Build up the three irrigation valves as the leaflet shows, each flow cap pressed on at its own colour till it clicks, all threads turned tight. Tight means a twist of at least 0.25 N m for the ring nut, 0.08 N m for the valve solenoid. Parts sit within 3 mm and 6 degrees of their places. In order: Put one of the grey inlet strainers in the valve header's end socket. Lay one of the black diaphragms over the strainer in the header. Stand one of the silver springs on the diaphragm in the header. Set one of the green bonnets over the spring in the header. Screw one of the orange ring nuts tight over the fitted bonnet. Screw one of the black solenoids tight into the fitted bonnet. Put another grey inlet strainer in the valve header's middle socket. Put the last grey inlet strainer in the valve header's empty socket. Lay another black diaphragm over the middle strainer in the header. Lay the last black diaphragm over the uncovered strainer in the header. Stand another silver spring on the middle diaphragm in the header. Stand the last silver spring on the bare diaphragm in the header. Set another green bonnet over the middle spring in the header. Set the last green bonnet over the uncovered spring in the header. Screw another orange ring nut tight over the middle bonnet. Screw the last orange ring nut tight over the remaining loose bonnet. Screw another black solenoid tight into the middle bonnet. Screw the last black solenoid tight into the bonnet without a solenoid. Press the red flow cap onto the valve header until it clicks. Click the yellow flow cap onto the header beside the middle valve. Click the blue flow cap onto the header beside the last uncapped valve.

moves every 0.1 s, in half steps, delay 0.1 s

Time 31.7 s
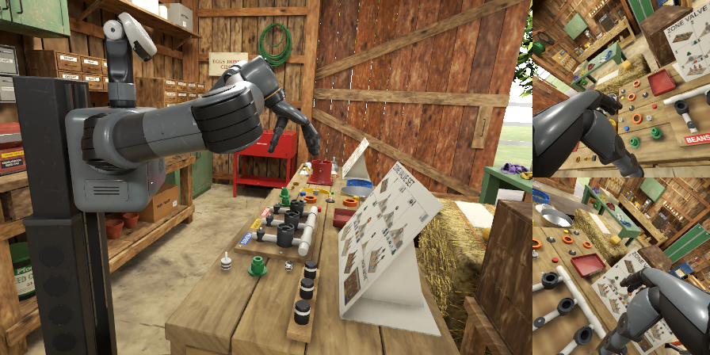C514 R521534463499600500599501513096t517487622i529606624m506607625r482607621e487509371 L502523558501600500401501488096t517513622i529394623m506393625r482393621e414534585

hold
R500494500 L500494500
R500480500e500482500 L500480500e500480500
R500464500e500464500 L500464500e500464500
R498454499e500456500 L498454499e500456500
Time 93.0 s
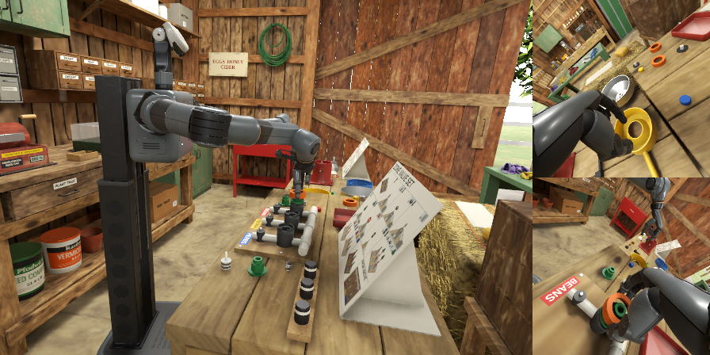C514 R533582518499600501512500599051t517512624i527580625m506580624r486542557e469518435 L546574632500600501401499516016t517476623i526431624m506456575r487460566e437538662

R500508500
R500510500
R500510500
R498510499
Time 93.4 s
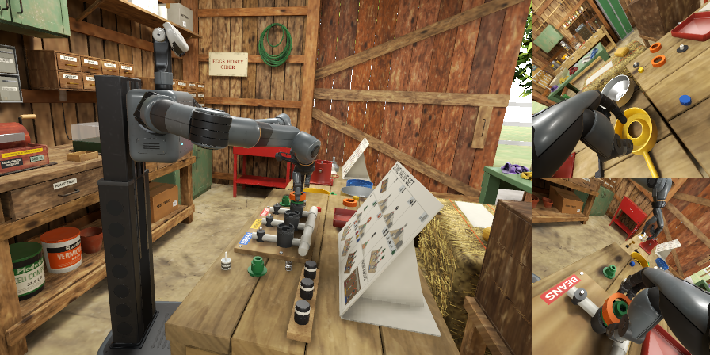C514 R533584518499600501512500599051t517512624i527580625m506580624r486542557e469519435 L546574632499600501401499516016t517476623i526431624m506456575r487460566e437538662

R498510499
R500510500
R500510500
R500512500
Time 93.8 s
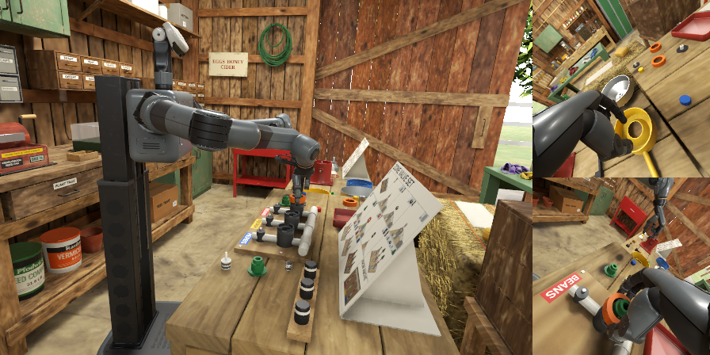C514 R533587518499600500512500599051t517512624i527580625m506580624r486542557e469520435 L546574632500600501401499516016t517476623i526431624m506456575r487460566e437538662

R500510500
R499510502
R499500502
hold
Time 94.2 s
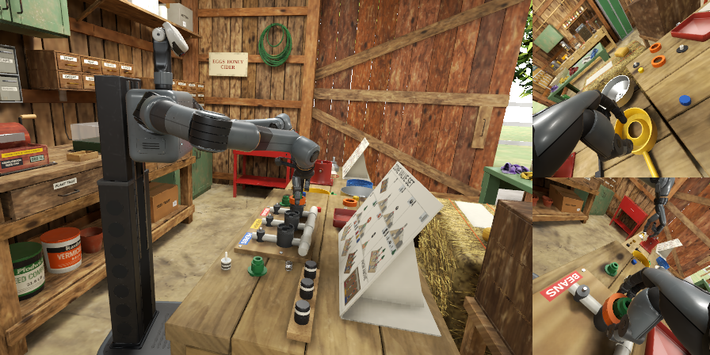C514 R533588518499600500512500599052t516511623i526579625m506579624r486542557e469521435 L546574632500600501401499516016t517476623i526431624m506456575r487460566e437538662

hold
hold
hold
hold
R500500500500532500500
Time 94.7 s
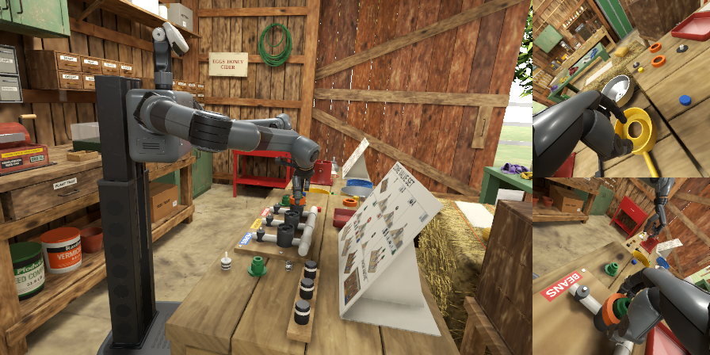C514 R533588518499600501512500599052t517511623i526579625m506579624r486542557e469521435 L546574632500600501401499516016t517476623i526431624m506456575r487460566e437538662

R500500500497564501500
R499500502500576500500
R499500502500578500500t503518498i500492499m500493499r500501500e470534478
R497500501500580500500e472576490
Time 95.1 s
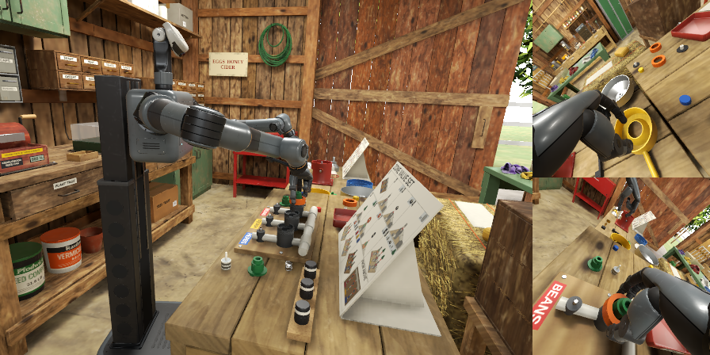C514 R533588518498600500560501580051t516511623i526579625m506579624r486542556e463521430 L546574632499600501401499516016t517476623i526431624m506456575r487460566e437538662

R499498502501564498500e479572499
R499498502501530498500
R499498502501508498500
hold
